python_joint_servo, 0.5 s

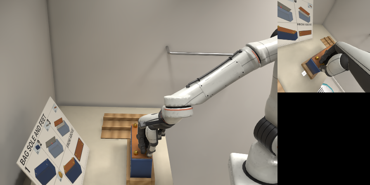R joints -28 0 120 -63 73 86, 521 96 140, 2 1 -100, 55 -83 0, 5, tips 21 54 176, 34 79 178, 8 84 177, -14 57 90, -30 56 81. Torso joints 435. Base. Camera 432 1058 862, 12 -89 -45, -99 -16 4
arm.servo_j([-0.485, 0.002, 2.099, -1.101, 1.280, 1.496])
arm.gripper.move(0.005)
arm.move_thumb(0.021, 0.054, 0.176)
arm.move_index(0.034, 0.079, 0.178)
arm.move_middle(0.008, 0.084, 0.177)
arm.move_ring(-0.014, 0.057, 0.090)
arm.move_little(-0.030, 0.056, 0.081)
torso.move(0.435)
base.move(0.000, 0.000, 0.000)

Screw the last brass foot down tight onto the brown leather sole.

arm.servo_j([-0.402, 0.381, 1.621, -1.059, 2.067, 1.907])
arm.gripper.move(0.000)
arm.move_thumb(0.024, 0.077, 0.167)
arm.move_index(0.031, 0.066, 0.173)
arm.move_middle(0.008, 0.072, 0.172)
arm.move_ring(-0.014, 0.058, 0.083)
arm.move_little(-0.030, 0.058, 0.076)
